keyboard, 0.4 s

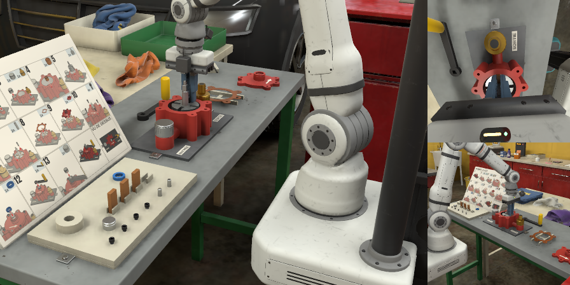R -54 488 1260, -1 100 0, 92 1 -40, 7. Camera 558, 1 44 90, 100 -1 0

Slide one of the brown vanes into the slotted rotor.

> a1 r1 z15
